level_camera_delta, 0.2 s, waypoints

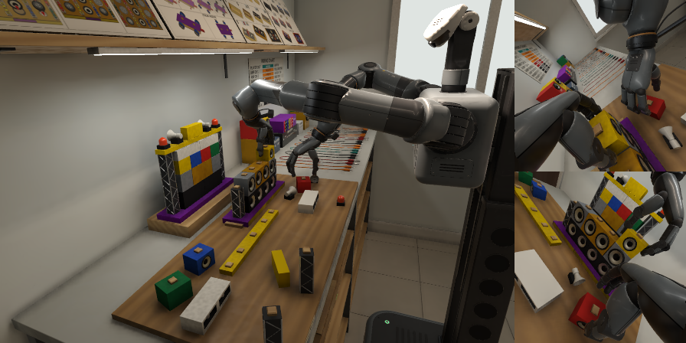R 157 415 1127, 0 100 -1, -100 0 2, 63, tips 16 7 124, 27 86 125, 6 86 125, -16 86 121. L 14 320 1132, 1 100 0, -40 1 -92, 59, tips 17 -7 124, 27 -82 125, 6 -82 125, -15 -75 121. Base. Camera 508, -2 34 94, 100 5 0

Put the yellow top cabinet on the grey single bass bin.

R500500500500500500501t500500500i500500500m500500500r500500500 L500499500500500500503t500502500i500499500m500497500r500498500 B500500500
